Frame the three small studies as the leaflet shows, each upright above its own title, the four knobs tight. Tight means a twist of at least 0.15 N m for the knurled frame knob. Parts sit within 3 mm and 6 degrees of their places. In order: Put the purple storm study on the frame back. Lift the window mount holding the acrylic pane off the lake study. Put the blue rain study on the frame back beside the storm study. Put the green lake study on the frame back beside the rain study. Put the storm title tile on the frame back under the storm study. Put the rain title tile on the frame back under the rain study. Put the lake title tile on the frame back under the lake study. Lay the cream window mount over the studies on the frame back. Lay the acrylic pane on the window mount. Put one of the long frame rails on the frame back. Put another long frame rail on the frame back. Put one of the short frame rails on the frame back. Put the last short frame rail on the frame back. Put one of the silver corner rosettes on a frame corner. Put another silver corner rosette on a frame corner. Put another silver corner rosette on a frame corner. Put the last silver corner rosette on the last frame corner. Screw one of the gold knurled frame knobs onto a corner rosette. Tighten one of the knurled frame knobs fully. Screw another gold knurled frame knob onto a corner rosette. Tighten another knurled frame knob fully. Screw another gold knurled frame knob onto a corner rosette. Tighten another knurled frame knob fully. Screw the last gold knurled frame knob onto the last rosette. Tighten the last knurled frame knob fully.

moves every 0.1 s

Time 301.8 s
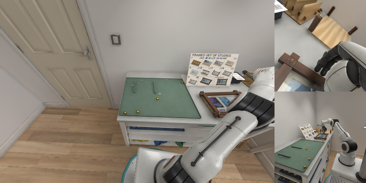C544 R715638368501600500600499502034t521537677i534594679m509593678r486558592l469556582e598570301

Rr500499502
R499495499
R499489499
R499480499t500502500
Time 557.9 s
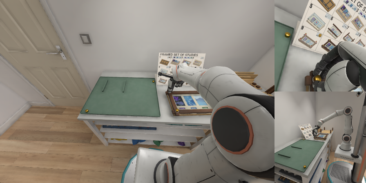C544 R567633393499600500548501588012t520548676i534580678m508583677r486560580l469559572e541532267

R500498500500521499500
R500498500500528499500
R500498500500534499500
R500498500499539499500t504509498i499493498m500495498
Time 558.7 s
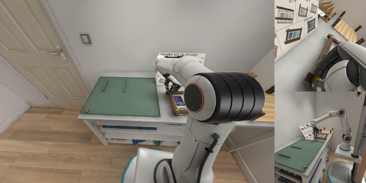C544 R567633393500600501600500497011t522549676i534579678m508582677r486560580l469559572e539538290

R500500499498551500500
R500502498498551500500t500505499
R500504498498552501500t499500500i499499499m501497499r500500502l501499502
R500504498499554501500r500499503l501499503
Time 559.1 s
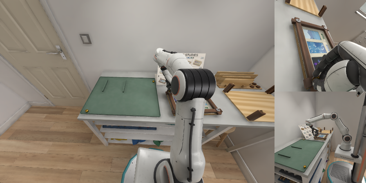C544 R567632393501600501570500428004t523552675i533575677m509581677r486560580l469559572e540550311

R500504498499554501500t499500500i500501500m500497499r500499504l501499504
R499505499499552501500t499501500i500501501
R499505499499535502500
R499504499499515502500
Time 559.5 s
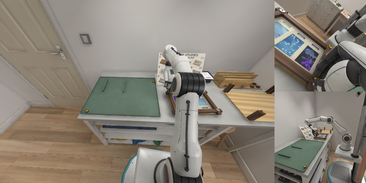C544 R567632393502600501510500401005t522552675i533575677m509581677r486559584l470558576e547561324

hold
Ri501502501r500499501l500499501
hold
Ri500501500m500499500r499500500l501500500
Rt500499500m500501500r500501499l500501499
hold
Rt500497500i500502500m500502500
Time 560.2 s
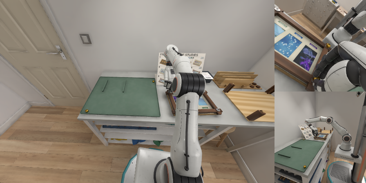C544 R567632393501600500504500400005t522552675i533575676m509582677r486559584l469558576e548562324

R499504499t500496500i500503500m500503500
Rt500494500i500507500m500505500r500500501l501500501
Rt499491501i501515501m500507500r500499503l500500502
Rt499491502i501518503m500505501r499501504
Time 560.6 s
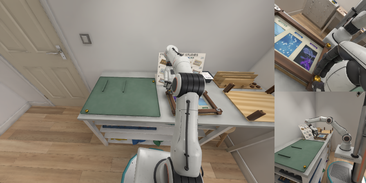C544 R567633393500600500504500400022t522544676i533586677m509588677r486559586l469558578e548562324

Rt499496501i501512502m500503501r499501504l500499502
Rt500501501i500502501r500500503l500500502
R499500498t500503500i500497500r500500503l500500502
R499501498500499500500r500499502l501500502
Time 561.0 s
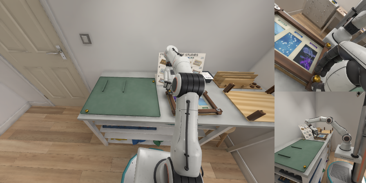C544 R567633393500600500504500400027t521542677i533592678m509590678r486559590l469558580e548562324

R499500498500482500500r500499502l501500502
R500499499500460501500l501500502
R499498499500449501500r500499502l500500502
R500498500500446500500l500499502
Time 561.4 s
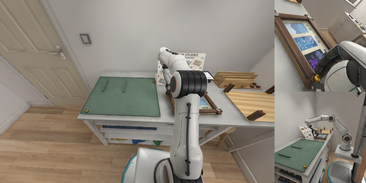C544 R567634392499600499558500419025t521543677i533590678m509590678r486558593l469557583e542555317

R500497500501447500500r500499501
R499497499501448500500r500499501l501499501
R499497499501448500500l501499501
R499497499501449500500
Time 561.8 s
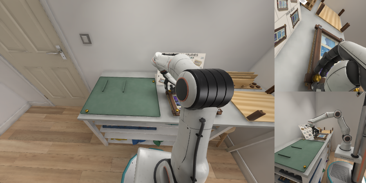C544 R567634393499600499597501475025t521543677i533590678m509590678r486557594l470556584e538541298

R500497499501450500500
R500498498502450500500
R500498498502453500500
R500498498502459500500
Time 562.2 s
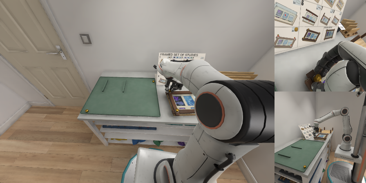C544 R567634393500600498585501553025t521543677i533590678m509590678r486557594l470556584e540534277

R500498498501462501500
R501498498501467501500
R502498499502475501500
R501498499502479501500
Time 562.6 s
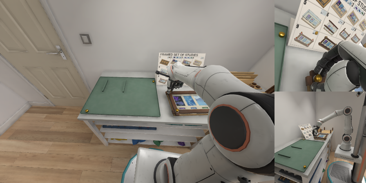C544 R566634393500600498556501583025t521543677i533590678m509590678r486557594l470556584e541533268

R501498499501480501500
R502499499501481501500
R502499499501481501500
R502499499501481501500
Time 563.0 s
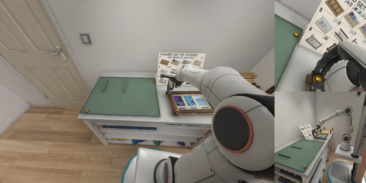C544 R566633392500600499525501597025t521543677i533590678m509590678r486557594l470556584e542532266

R502499499501481501500
R501499499500481501500
R501499499500481501500
R501500500500481501500
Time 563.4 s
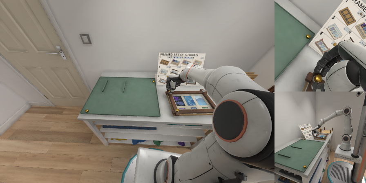C544 R567633392500600499496501600025t521543677i533590678m509590678r486557594l470556584e543533268

R501499500501479501500
R501499499500476501500
R501499499500474501500
R501500500500473502500
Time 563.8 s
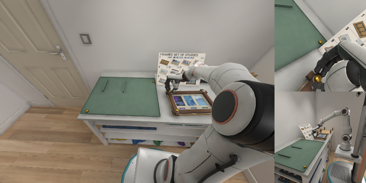C544 R567633392501600500461501592025t521543677i533590678m509590678r486557594l470556584e546534274

R500500500500468502500
R501500499499462501500
R501500499499458501500
R501500499499454502500
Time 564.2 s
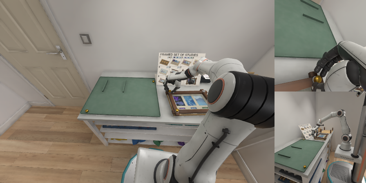C544 R567633392501600501416501555025t521543677i533590678m509590678r486557594l470556584e554538287

R501500500498450502500
R501500500498451501500
R500500500498453501500
R500500499497468501500
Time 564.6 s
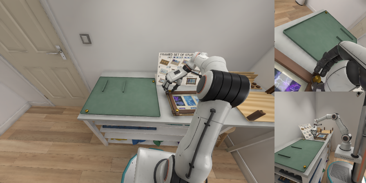C544 R567633392501600502400501494025t521543677i533590678m509590678r486557594l470556584e560548306

R499500500497487501500
hold
hold
R500500499499500500500
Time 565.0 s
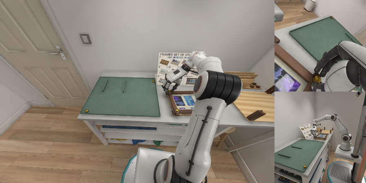C544 R566633393500600500402500483025t521543677i533590678m509590678r486557594l470556584e561551310

hold
R500499499t500504500i500496500m500496500
Rt500505500i500495500m500495500
Rt500501500i500495500m500495500
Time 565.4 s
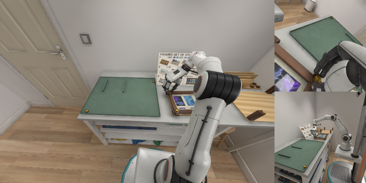C544 R567633393500600500402500482020t521544677i533586678m509586678r486557594l470556584e561552310

Ri500495500m500495500
Ri500495500m500495500
Ri500494500m500495500
Ri500494500m500495500
